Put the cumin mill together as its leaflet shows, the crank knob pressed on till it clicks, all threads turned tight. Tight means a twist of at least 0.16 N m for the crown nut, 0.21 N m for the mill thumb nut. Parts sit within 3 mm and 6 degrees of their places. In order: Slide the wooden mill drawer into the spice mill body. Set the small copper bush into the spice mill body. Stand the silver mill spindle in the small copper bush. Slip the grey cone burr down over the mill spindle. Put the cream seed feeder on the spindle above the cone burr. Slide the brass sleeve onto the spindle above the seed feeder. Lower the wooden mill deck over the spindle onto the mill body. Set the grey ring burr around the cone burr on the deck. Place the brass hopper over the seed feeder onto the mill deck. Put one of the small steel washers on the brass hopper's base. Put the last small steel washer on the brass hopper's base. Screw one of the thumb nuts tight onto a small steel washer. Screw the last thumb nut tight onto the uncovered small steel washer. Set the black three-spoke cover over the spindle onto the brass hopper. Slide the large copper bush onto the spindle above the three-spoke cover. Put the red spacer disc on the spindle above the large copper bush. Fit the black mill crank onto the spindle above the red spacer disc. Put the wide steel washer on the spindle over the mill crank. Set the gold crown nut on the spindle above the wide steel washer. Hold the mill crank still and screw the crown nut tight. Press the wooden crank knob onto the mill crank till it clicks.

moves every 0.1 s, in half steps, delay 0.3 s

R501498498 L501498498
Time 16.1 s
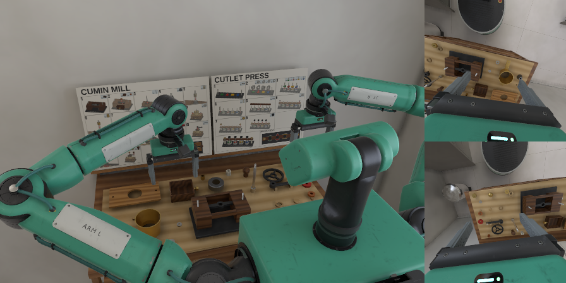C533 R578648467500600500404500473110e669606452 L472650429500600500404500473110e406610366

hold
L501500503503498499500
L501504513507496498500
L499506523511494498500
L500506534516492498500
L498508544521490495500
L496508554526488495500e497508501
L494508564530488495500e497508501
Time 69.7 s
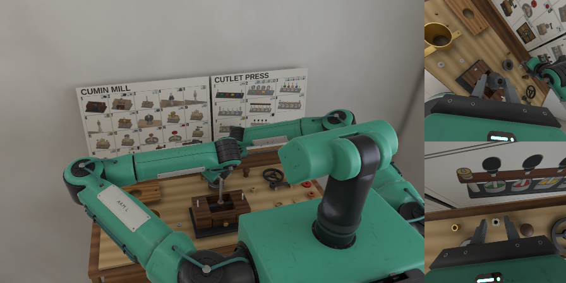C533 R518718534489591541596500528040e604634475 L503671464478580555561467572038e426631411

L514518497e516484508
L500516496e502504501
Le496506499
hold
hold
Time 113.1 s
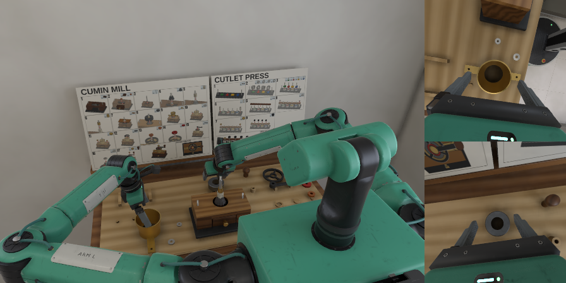C533 R503716513485585551596500528084e596632473 L442706452525597506523500403108e399649361

hold
R503520497
R503540497
R503544497 L503498499500502500500
R503532499
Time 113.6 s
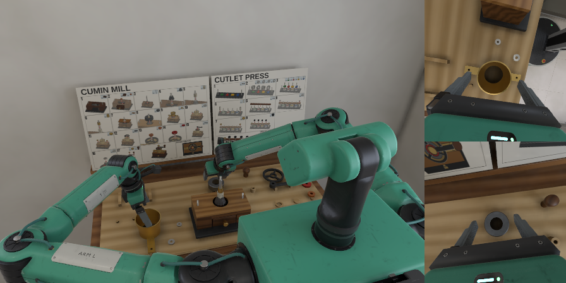C533 R503716513485585551596500528084e597632473 L443706452525597506523500403108e399649361

R501518496
hold
hold
R503498499500500500460
R503498499500500500460
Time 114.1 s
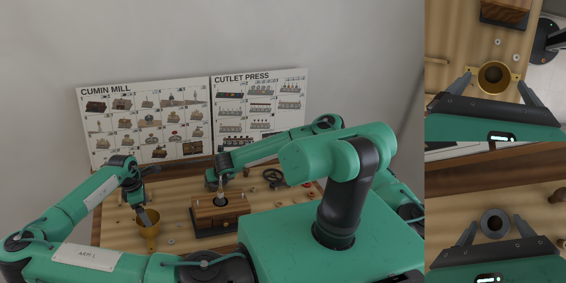C533 R504725513485585551596500528084e595637473 L443706452525597505523500403108e399649361

R503498499500500500460
R503498499500500500490
R503498499500500500490
R503498499500500500490
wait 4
R503476499
R503452499
R503420499e508456497 L503496497
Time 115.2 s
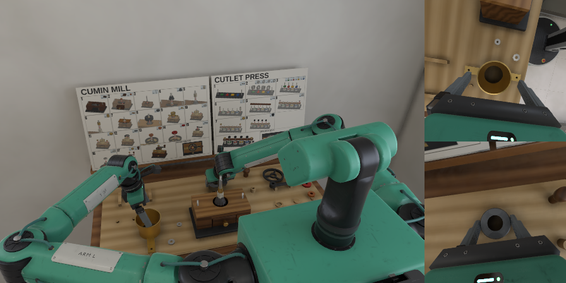C533 R504725512485585551596500528068e595637473 L443706452525597506523500403108e399649361

R505400493e513444494
R504386489e512438492
R504388480e513440490
R503394465e511442487
R507402445e514444486
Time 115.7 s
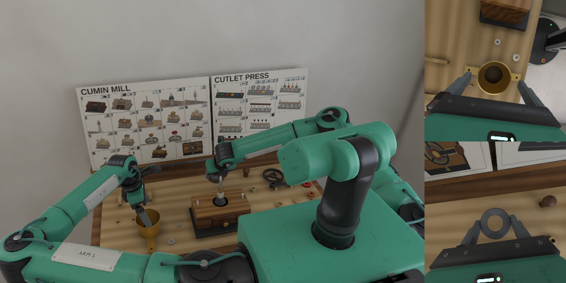C533 R504711513486585551596500528068e598629473 L443706452525597505523500403108e399649361

R509414426e513446484
R510426414e509448482
R510434409e503452482
R508436407e501454481
R509440405e500454478
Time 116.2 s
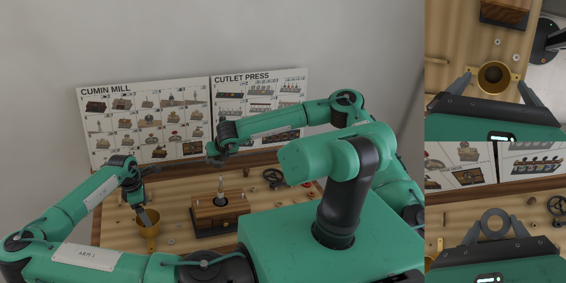C533 R505684499485585551596500528068e603610468 L443706452525597505523500403108e399649361

R510446407
R510474420
R508508441
R504542467
R502558488
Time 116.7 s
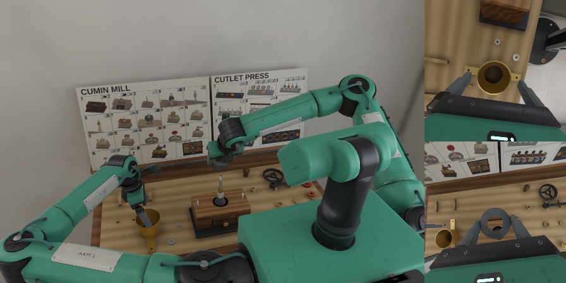C533 R506669475485585551596500528068e603598463 L443706452525597505523500403108e399649361

R503566497
R503562497e481528510
R503564497
R503560497502500501500
R503548497
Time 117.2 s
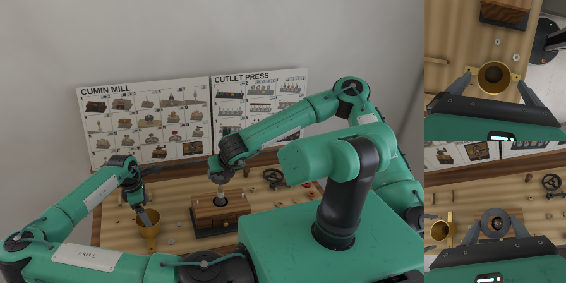C533 R507682470486585550596500528068e599605465 L443706452525597505523500403108e399649361

R503532497
R503516497
hold
hold
hold
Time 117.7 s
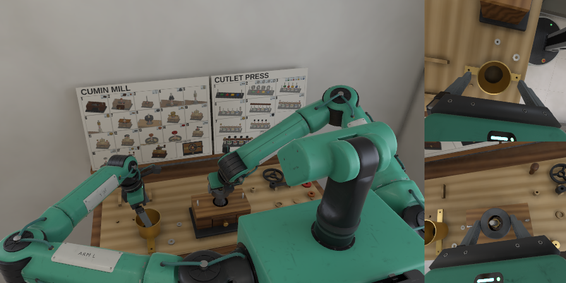C533 R507695470485585551596500528068e596610467 L443706452525597506523500403108e399649361

R503494499
hold
R504498500
R505502498
R503506497
R501508498
R503508499
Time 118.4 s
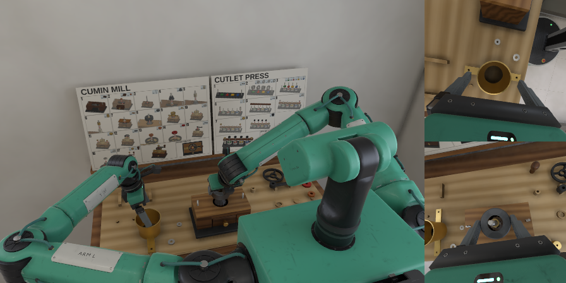C533 R507697470485585551596500528068e596611467 L443706452525597506523500403108e399649361

R503506497
R503506497
R503508497
R503508499
R503506499
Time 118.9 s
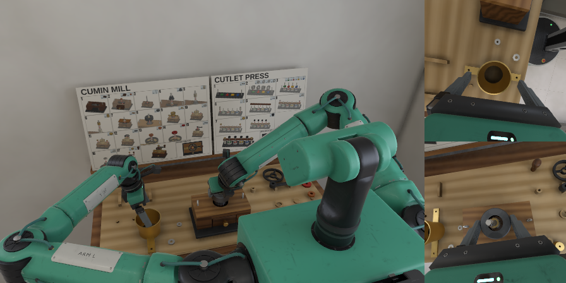C533 R507700470485585551596500528068e595613468 L443706452525597506523500403108e399649361

R503506497
R503508497
R503508497e494504500
R503506499e494504500
R503506499e496506500
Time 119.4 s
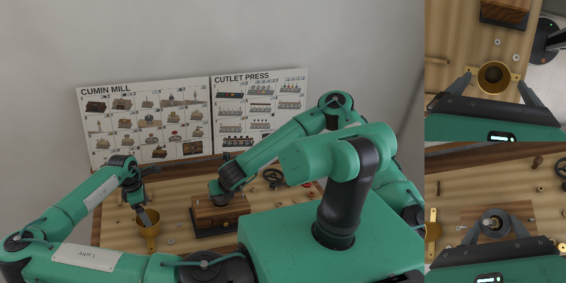C533 R507703470485585551596500528068e594615469 L443706452525597506523500403108e399649361

R503508497e496506500
R503504497
hold
hold
R503496499
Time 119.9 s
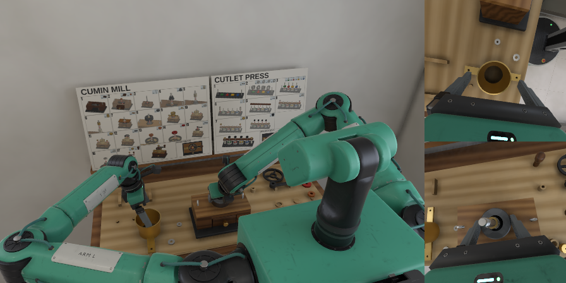C533 R507706470485585551596500528068e593616468 L443706452525597506523500403108e399649361

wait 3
R503498499500500500511
hold
L503500499
L503518499
R503498497 L502536501502498501500
R504484489 L502542501
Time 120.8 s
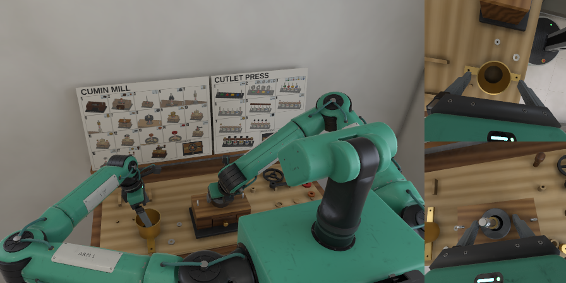C533 R507706470485585551596500528079e593616468 L443706452525597506523500403108e399649361

R507466483 L503534499
R506440485498498499500 L503520497500500500500
R505416491496496499500 L503504499500500500460
R504400495494496498500e531450486 L504498500500500500460
R506398496494494500500e534450485 L503496499500500500460
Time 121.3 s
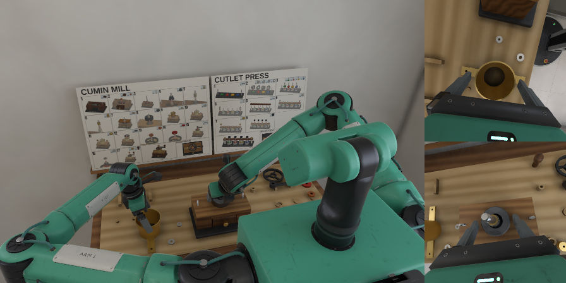C533 R507703468485585551596500528079e594614468 L443714452525597506523500403108e399652361

R523406501492494499500e551458490 L503498499500500500490
R550422504491492496460 L503498499500500500490
R576466508491492496460 L503498499500500500490
R590510511493492497460
R596540512493494497480
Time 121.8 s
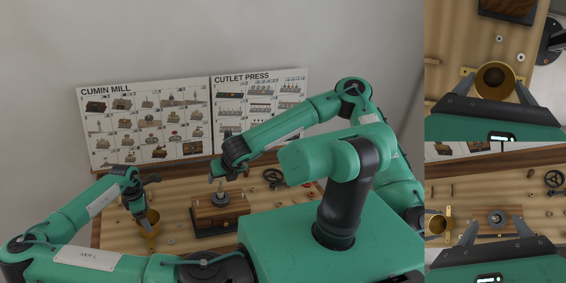C533 R509678467484587546595500532079e604602465 L443715452525597506523500403091e399652362

R594548511494496498500e587530508
R593552510494494498500e585530503
R593552510495494496500
R594552511493496495500
R594552511493496497500
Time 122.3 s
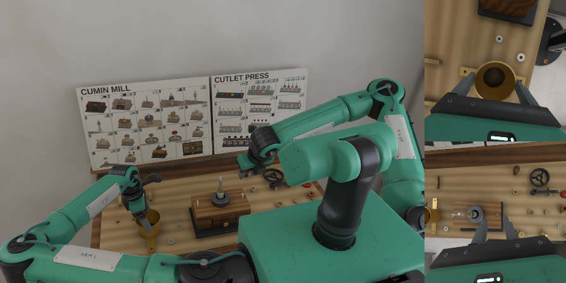C533 R531681470483591539592500539035e628605466 L443715452525597506523500403091e399652361

R592552512494494498500e590540484
R593552510495494496500e586536478
R593550510495494496500e588536472
R594552511494496498500e586544467
R593552510494496498500e581542463
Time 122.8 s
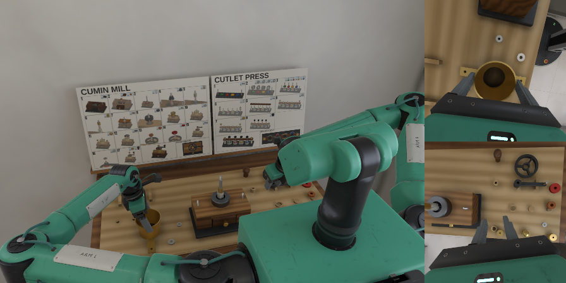C533 R558696473484593532590500544035e657617463 L443715452525597506523500403091e399652361

R594552511495496496500e583540457
R593550510495494496500
R591552510495494496500e575558450
R584548511494496498500e567556449
R575542510494496498500
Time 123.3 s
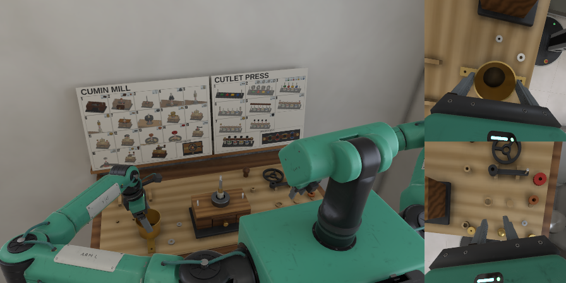C533 R582710476485595527588500548035e680628452 L443715452525597506523500403091e399652361

R554532506
R532522502499498497500
R513510501
R504504500
hold
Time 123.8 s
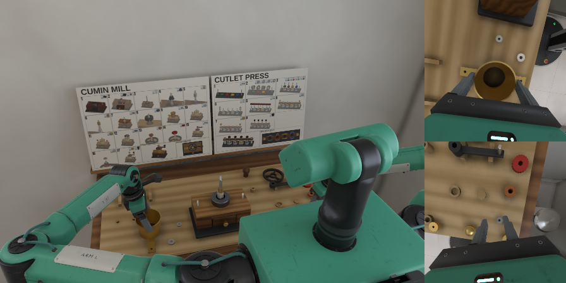C533 R600721478486596522586501551035e692637441 L443715452525597506523500403091e399652361

hold
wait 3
R499498497 L501498498
hold
hold
hold
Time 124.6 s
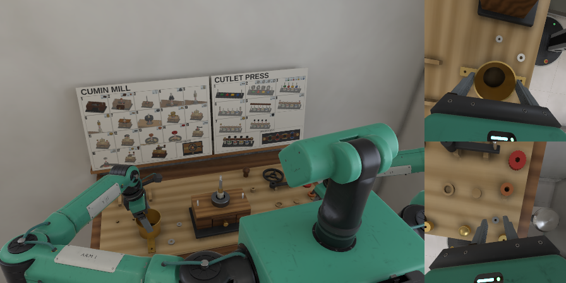C533 R602723478487597522586500552035e693638441 L443715452525597506523500403091e399652362

L501478498500496500500
L500454500500492500500
L499424502502480501500e499472497
Re499508502 L504402501502466501500
L524394505502458501500
L545400511500454500500
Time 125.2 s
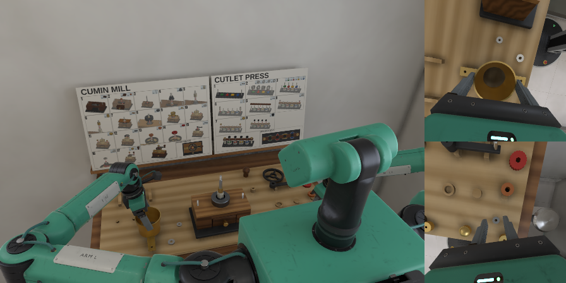C533 R601723478487597522586500552035e693638441 L443711452525597507526500403091e399651361

L566412519499452502500
L577424523499452502500
L585430524500454500500
R501498498 L588434523502454501500e521462566
L590436522502454501500e529456574
